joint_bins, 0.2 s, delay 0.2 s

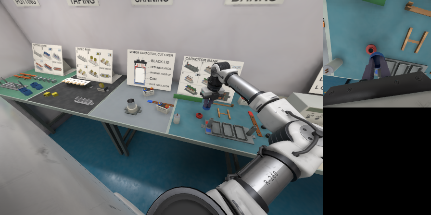R joints 38 100 -85 85 -81 96 8, 809 47 104, 1 -1 -100, 64 -77 1, 17. Torso joints 588. Base. Camera 242 41 536, 64 37 -67, 50 -87 0

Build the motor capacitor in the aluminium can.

115 131 130 135 132 128 143 45 128 128 128 128
